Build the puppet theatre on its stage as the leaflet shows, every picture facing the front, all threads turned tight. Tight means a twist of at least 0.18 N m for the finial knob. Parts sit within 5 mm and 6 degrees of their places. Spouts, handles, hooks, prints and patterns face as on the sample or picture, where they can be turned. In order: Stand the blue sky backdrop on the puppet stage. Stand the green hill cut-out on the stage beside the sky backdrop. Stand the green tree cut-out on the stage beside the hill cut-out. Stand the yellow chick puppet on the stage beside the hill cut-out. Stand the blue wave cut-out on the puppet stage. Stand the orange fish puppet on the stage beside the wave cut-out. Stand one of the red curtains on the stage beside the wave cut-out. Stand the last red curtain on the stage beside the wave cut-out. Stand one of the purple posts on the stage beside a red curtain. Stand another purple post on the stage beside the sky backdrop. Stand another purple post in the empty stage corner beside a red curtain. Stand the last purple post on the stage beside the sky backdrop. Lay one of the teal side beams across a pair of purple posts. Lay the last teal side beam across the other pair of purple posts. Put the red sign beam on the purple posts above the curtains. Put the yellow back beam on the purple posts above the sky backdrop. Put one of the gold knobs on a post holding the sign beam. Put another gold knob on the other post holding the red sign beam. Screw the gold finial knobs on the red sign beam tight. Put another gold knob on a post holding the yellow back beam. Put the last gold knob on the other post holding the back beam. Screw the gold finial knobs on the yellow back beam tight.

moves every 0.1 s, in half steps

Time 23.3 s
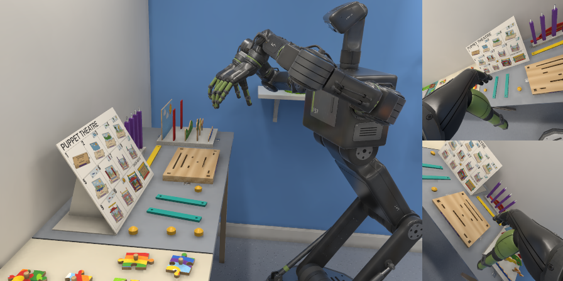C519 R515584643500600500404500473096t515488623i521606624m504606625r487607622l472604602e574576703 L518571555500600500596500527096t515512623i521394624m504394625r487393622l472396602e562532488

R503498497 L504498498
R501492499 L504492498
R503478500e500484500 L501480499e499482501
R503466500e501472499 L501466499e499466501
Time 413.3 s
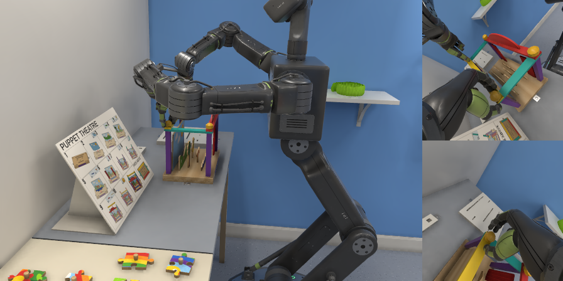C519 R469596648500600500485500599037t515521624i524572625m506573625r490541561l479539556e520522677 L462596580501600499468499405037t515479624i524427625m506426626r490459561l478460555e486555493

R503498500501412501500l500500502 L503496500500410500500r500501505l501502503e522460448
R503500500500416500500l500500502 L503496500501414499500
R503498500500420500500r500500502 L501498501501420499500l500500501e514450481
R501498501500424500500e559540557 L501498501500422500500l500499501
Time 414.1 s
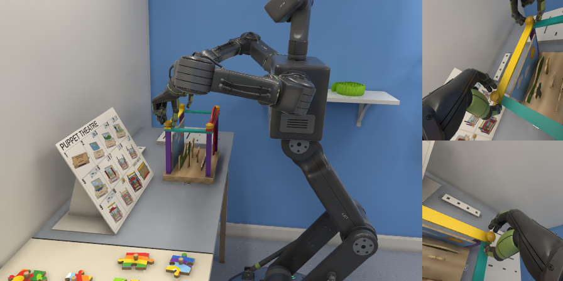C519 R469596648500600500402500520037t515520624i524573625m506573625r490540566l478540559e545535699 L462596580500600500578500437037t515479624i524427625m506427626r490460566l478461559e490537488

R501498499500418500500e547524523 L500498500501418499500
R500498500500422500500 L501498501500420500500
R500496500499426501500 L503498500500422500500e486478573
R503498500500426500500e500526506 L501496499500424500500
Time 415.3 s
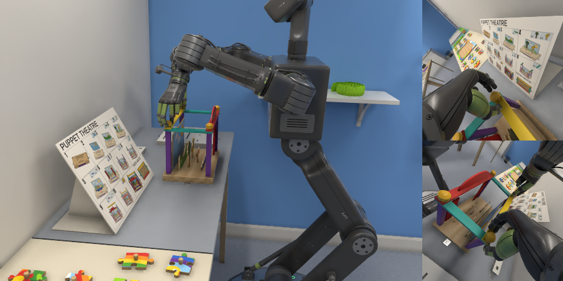C519 R469596648500600500516500401037t515520624i524573625m506573625r490540566l478540559e532547696 L461595581499600500530500595037t515479624i524427625m506427626r490460566l478461559e487530533

R501498496501442501500e450512469 L502500494500444500500
R501496496501476501500 L501498496500476500500
R506498500
hold
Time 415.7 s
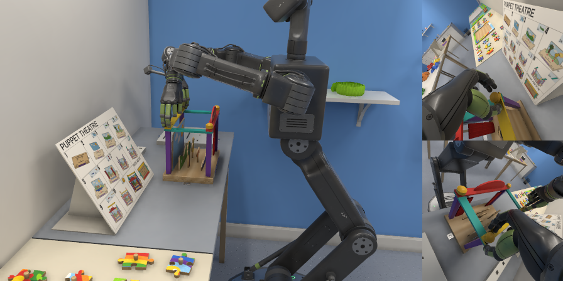C519 R469596648500600500541500409037t515520624i524573625m506573625r490540566l478540559e526548692 L461596580499600500504500600037t515479624i524427625m506427626r490460566l478461559e486535536

hold
hold
Rt500506500i500494500m500493500 L501502496t500495500i500505500m500506500
R500498497t501501500i499500500m500499500 L501502496
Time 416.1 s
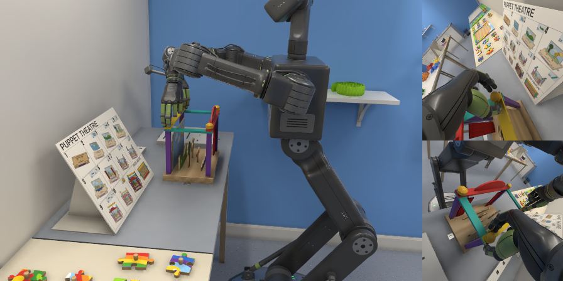C519 R469596648500600500541500409035t515522624i524572625m506571625r490540566l478540559e526548692 L461596580499600500505500600035t515478624i524428626m506429626r490460566l478461559e486535536

Rt501507499i499497500m500497499r500500499l500500499 Lt500495500i500505500m500506500
Rt500503500i500496500m500495500r499500500l500499500 Lt500496500i500505500m500505500
Ri501496500m500496500r499500500 L503498497t500496500i500505500
R503498497500504500500t500502501i501496500m500496501r500500501 L503498497500504500500t500496500
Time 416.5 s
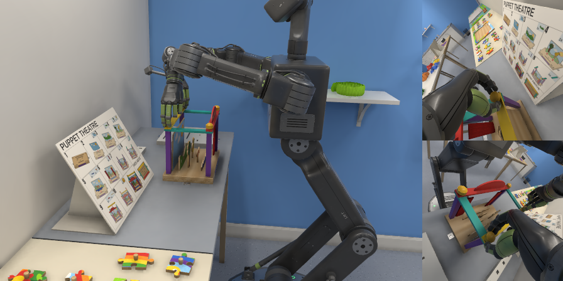C519 R469596648500600500541500409025t515526624i524567625m506566625r490540566l478539559e526548692 L461596580499600500505500600022t515473624i524435626m506435626r490460566l478461559e486535535

R503498497500524500500t500503500i500496500m500497500 L503498497500524500500t500495499i500502499m500504498r500500499
R501498499500548500500t500504500l501500500 L501500499500548500500t501489497i499504498m500506497r500500497l501500498e505476486
R503498497500574500500t500503499i499499500r500500499 L503500497500574500500t501486496i499506498m500508497
R503498497500592500500t501510498i499497499m500495498r500500497l501501498e572496539 L503498497500594500500r500500497l501500497e504468453
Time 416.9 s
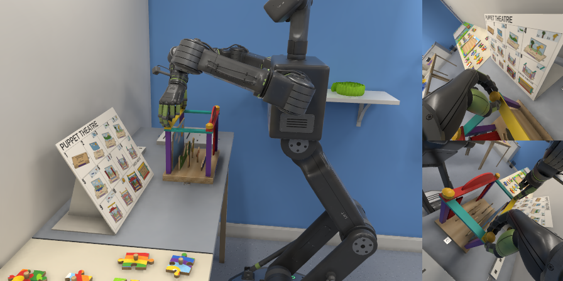C519 R469596648501600501507501400021t514528624i524564625m507564625r490540566l479539560e534549697 L461596580499600500539500592019t516471624i523437625m506437625r490460564l479461558e486531531

R503498497501600501500t503516496i499494498m499492497l501500497 L503498497500600500500t499486496r500500497
R501498496501600501500t503516496r500500497l501500497 L504498496500600500500m499508497r500500497l501500498
R501498496499594501500t503516495i499492498m499490497r500500497l500500497 L503498497500594500500t499487496m499507497r500500497l500500498e503488428
R501496496499586501500r500500497 L503500497501586501500
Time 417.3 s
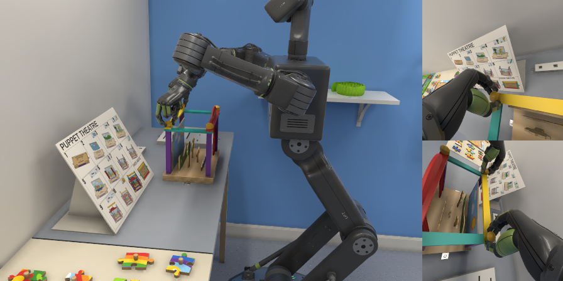C519 R469596648500600501438501421018t515530624i524563625m506563625r490540562l479539556e548548703 L462596580500600500591500541018t517470624i524437625m506437625r490460561l479461555e487526517

R503496497499582501500m500492497r500500497l500500498 L501500496501580501500t498489497i499504499r500499497l500499498
R501498496500580500500t502514496i499493498r500500497l501501498 L501498496500578500500m500506498l500499498e508508427
R500498497499580499500t502512496i499494498m500493497l501501498e497482497 L501498496500578500500r500499498l500499498
R501498499500584500500t502512497m500494498r500501497l500501498e480488493 L501500496500582500500r500499498l500499498
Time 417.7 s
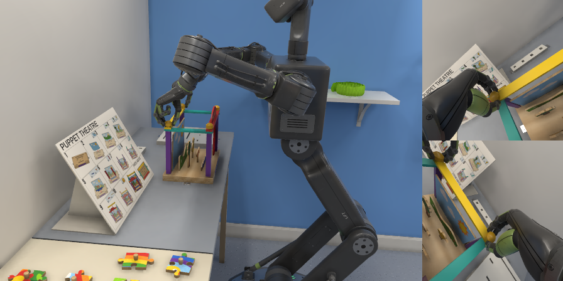C519 R469596648500600500404500471018t514529624i524563625m506563625r490540559l479540553e551546704 L462596580500600500598500481019t516470624i523437625m506437625r490460558l478459553e489528500

R503498497501588499500t502512497i499496499 L501500496501586499500
R500498497500586500500l500501499 L498500496501584499500t498490497i500504499r500499499l500499499e513522442
R500498497500580500500r499501499l500501499 L498500496501576499500t498491497r500498499
R501498499501576499500 L500498497500572500500t497491497i500503499m500505498
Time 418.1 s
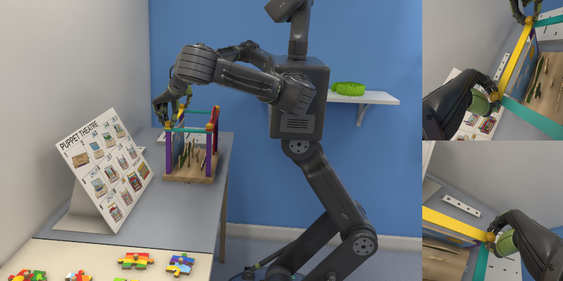C519 R469596648499600499406499533019t514529624i524563625m506563626r490541557l479541552e542543700 L462597580500600500568500427019t516470624i524437625m506437625r490458556l478458551e492532488

R501498499501574499500t503511498m500494498r500501499 L498500496500570500500
R501498499501572499500t503510498r500502499e435478459 L498500496501570499500t498489497i499504499m500506498
R501498499501572499500m500495498 L497498497501570499500t498488496m500507497e482578503
R500498497501580499500t502509498i499496499e434478447 L497498497501578499500t498487496i499505499e475606516
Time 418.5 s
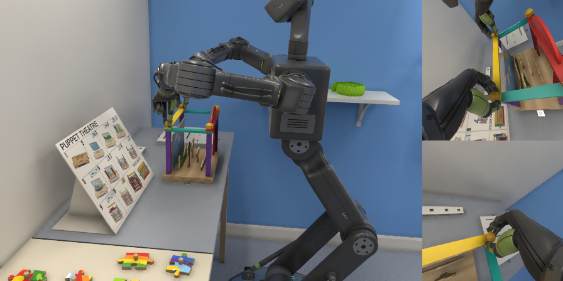C519 R469596648498600500437499577019t515529624i524563625m506563626r490543556l478541551e528539692 L462597580500600500520500402019t516471624i524437625m506437625r490457556l478458551e490543485

R501498496501588496500t502508498i499497499m500496498e436458436 L498500496500588497500
R503498497501596496500t502507498e443436426 L499500499500596497500i499505498
R503498500500600497500e453438424 L500498500499598499500
R503498500501596499500t502509498i499496499m500495498e462460434 L501498499499594499500
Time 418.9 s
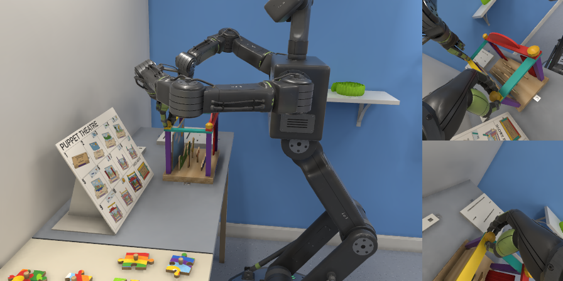C519 R469596648499600500502500600019t515529624i523564625m506563625r490543556l478541551e517528677 L462597580500600499452499412019t515470624i523437625m506436625r490457556l478458551e484554496

R504496498501584499500t502511497i499495498m500494498e470476447 L503498500500584497500
R504496498500554500500t502513496i499494498m500493497 L503498500500554497500
R501496499500522500500 L503498500499522499500
Rt502514496i499493498 L504498498499506499500
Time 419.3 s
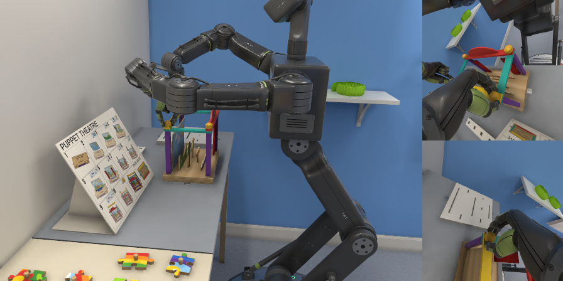C519 R469596648500600501543500590019t515529624i523563625m506563625r490543556l478541551e513525670 L461597580500600499420500439018t515470624i523437624m506436625r490457556l478458551e482555508

Rt502516496m500492497
Ri499492498
hold
R503496500t502514496i499493498 L503498500
R504496501t502512496i499494498m500493497 L504498501
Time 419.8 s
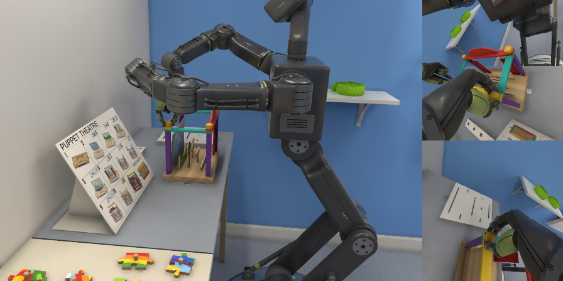C519 R469596648500600501543499590018t515530624i524563625m506563625r490543556l478541551e513525670 L462597580501600499420500440018t515470624i523437624m506436625r490457556l478458551e482555508

Rt502511497m500494498
Rt502510497i499495498
Rt501511497i499495499
hold
Rt501507498i499497499m500496498 L503496500500498500500t499491497i500503499m500506498
R501496499500496500500t500502500i500499500m500499500 L503496500500496500500t500498500i500501500m500501500
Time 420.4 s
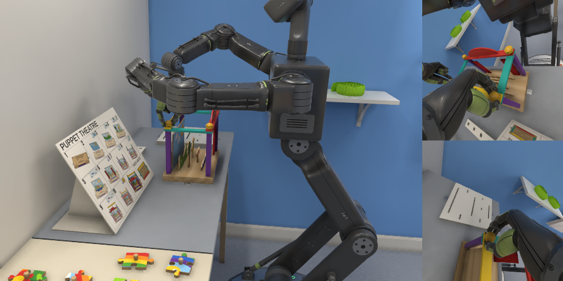C519 R469596648500600501543499590019t515529624i524563625m506563625r490543556l478541551e513525671 L462597580501600499421500439019t515470624i523437624m506436625r490457556l478458551e482555508

R501496499500492500500t500499500i500502500m500502500 L501496499500492500500t500501500i500498500m500498500
R504496498500488500500t500497500i500504500m500504500 L501496499500488500500t500503500i500496500m500496500
R504496498500482500500t500494500i500507500m500508500r500499501l500500501e504492501 L501496499501482501500t500506500i500493500m500493500r500500501l500500501
R501496499501466501500t500492500i500508500m500508500r500497503 L504496498501466501500t500508500i500492500m500493499r500500503l501502503
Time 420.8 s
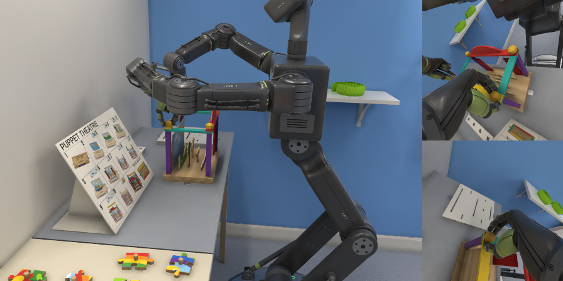C519 R469596648500600500534500594027t515526624i524568625m506568625r490543556l478541551e514524671 L462596580501600499427500432027t515474624i524433625m506432625r490457556l478458551e482555506

R501498499500446500500t500495500i500505500r500498506l501498505 L503498497500446500500t500505501i500495501m500495500r500501503l501503504
R504498498500424500500r500500505l500499503 L503498497500424500500r500502506l500501504
R504496498500410500500m501500500r500500503l501497504e544492541 L503498497500410500500i500499500r500501504l500500503
R504496498500406500500r500500502l501498503 L504496498500406500500r500500504l500500503
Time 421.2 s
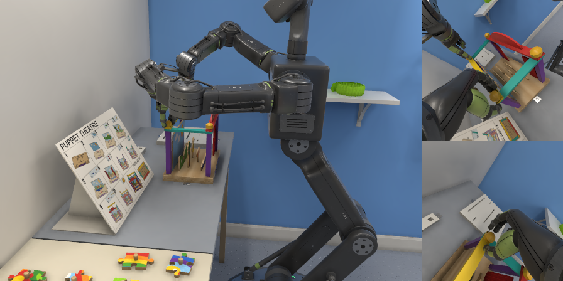C519 R469596648500600501481499598037t515521624i524573625m506573626r490541562l478540555e521522678 L462597580501600499472499404037t515479625i524428625m506427625r490459562l478460556e486554492

R504498498500408500500r500500502l501499503e556506555 L504496501500408500500i500499500r500500502e522456450
R503500500499416501500r500500502e556528560 L503496503503414500500r500500502
R501500501499422501500r500500502 L501498501503420500500r500500502l501500502
R501498501500424500500l500500501 L501498501501424499500r500500502e507454501
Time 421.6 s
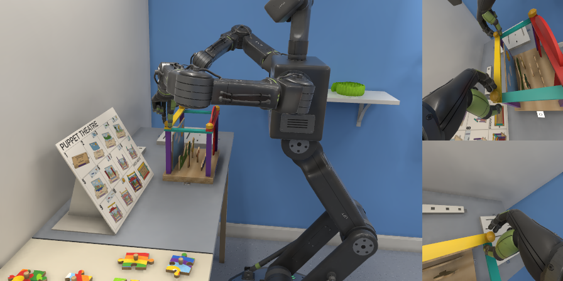C519 R469596648499600500424500565037t515520624i524573625m507573626r490541564l479538558e534527691 L462596580500600500537500407037t515479625i524427625m506427625r490459565l478461558e490544484

R501496499500426500500r500500502 L501496499500424500500r500501501
R503498497500426500500l500501501 L501498499500424500500e496462529
R503498500500422500500 L503498500500420500500
R503498500500418500500 L503498500500416500500
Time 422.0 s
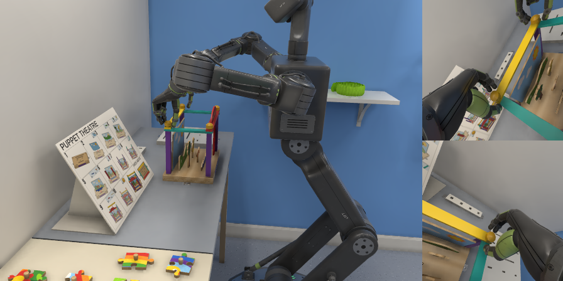C519 R469596648500600500401500513037t515520624i524573625m507573626r490541566l479539559e547534700 L462596580500600500582500442037t515479625i524427625m506427625r490460566l479461560e489536490

R501498499500418500500 L500498500500418500500
R501498499500422500500 L500498500500422500500e484482569
R501498499500426503500r500499500 L501498499501424499500
R501496499500426503500e496530504 L503498497500424500500
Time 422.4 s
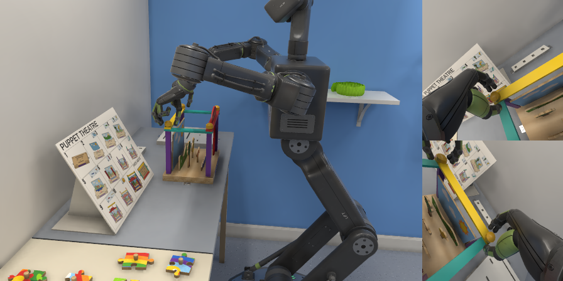C519 R469596648500600500411500455037t515520624i524573625m507573626r490541566l479539560e553540703 L462596581500600501600500499037t515479625i524427625m506427625r490460566l479461560e486532504

R501498499500426500500e480540501 L503498497500426500500
R503498500500420500500e469538496 L501498499500422500500
R503498497501410501500 L501500499501412499500e498500581
R503498497501408501500 L503498500500410500500e506484580
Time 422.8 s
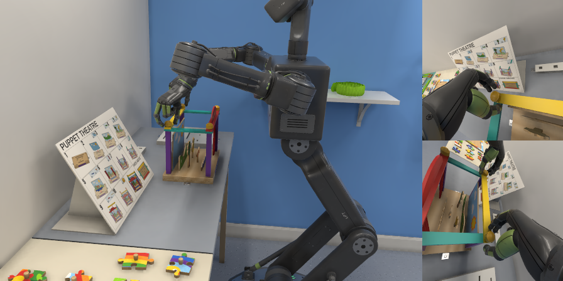C519 R469596649500600501453501412037t515520624i524573625m507573626r490540566l479539560e546547702 L462596580499600501582500557037t515479625i524427625m506427625r490460566l479461560e485532520

R501498496500414500500 L501498499500416500500e515472574
R501498496500434500500 L503498497500436500500e516474557
R504496496500466500500 L503496497500468500500
L503496497500492500500
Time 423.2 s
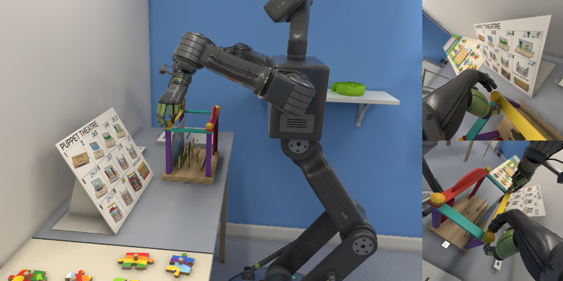C519 R469596648501600500499500400037t515520624i524573625m507573626r490540566l479539560e536547698 L462596581499600500547501588037t515479625i524427625m506427625r490460566l479461560e487527531

hold
R501498499
Rt500510500i500491500m500490500 L501500499500498500500t500489500i500509500m500510500
R501500499500496500500t500512500i500488500m500487500 L500500497500494500500t500487500i500512500m500512500
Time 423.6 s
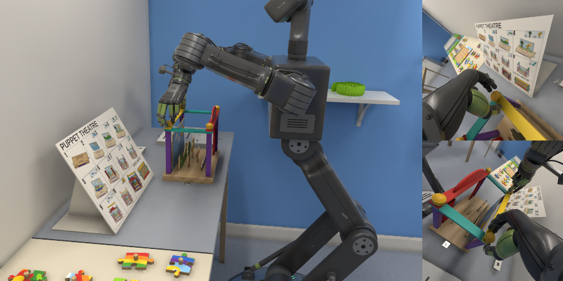C519 R469596648500600500499500400033t515522624i524571625m507570626r490540566l479539560e536547698 L462596580499600500546501589033t515477625i524429625m506429626r490460566l479461560e487527531

R503500500500492500500t500511500i500489500m500492500 L500500497500494500500t500493500i500511500m500511500
Rt501505498i499498499m499498498r500500499 Lt500500499i500503500
R504500498t502515495i499496498m499494496r500500497l500500498 Lt501489497i499504499m500503498l500500499
Rt503525491i498491496m499489494 Lt503478493i499507497m500506496r500500497l500500497
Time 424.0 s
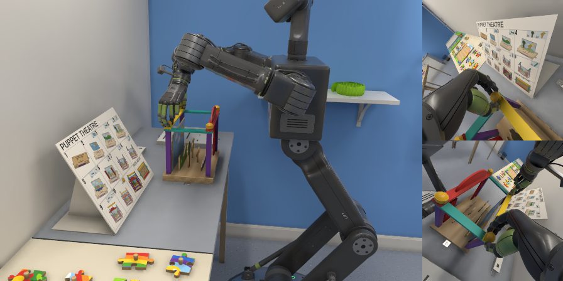C519 R470596648501600500502500400020t515529624i523564625m506564625r490540565l479539559e535547698 L462596580499600500544501590020t514472625i524436626m506438626r490460566l479461559e487528532

Rt502520493i499491497m500490496r500500497l501500497 Lt504471490i498511496m500510495
Rt501519494m500489496r500500497 Lt504472489i498513495m500511495r500500497
Rt501516495m500490497r500500497l501501498 Li498514495m499512494r500500497l501499498
R501498496r500500497l500500498 Ll501499498
